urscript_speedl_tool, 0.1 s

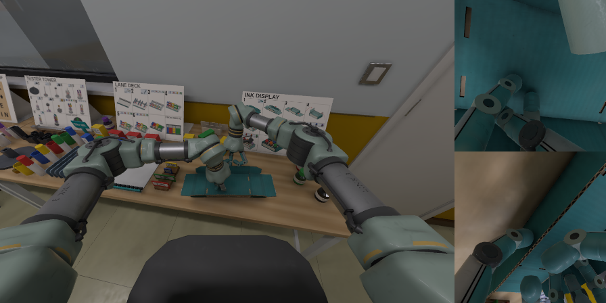R 15 526 453, -13 95 -28, 1 -28 -96, 13, tips 0 -5 149, 17 10 109, -16 10 109. L -20 545 366, 14 98 14, 70 -19 69, 30, tips 0 -34 130, 10 -13 155, -17 -8 155. Base. Head 0 44. Camera 1413, 0 69 72, 100 0 0

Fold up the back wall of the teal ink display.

speedl(in_tool([0.000, 0.063, 0.036, -0.21, 0.00, -0.01]), a=5) # right
rq_move(232) # right
set_thumb([0.000, 0.016, -0.008]) # right
set_index([0.000, 0.000, 0.000]) # right
set_middle([0.000, 0.000, 0.000]) # right
speedl(in_tool([0.000, 0.000, 0.000, 0.00, 0.00, 0.00]), a=5) # left
rq_move(188) # left
set_thumb([0.000, 0.000, 0.000]) # left
set_index([-0.003, 0.014, -0.002]) # left
set_middle([0.000, 0.000, 0.000]) # left
set_base([0.000, 0.000, 0.00])
set_head([0.00, 0.00])
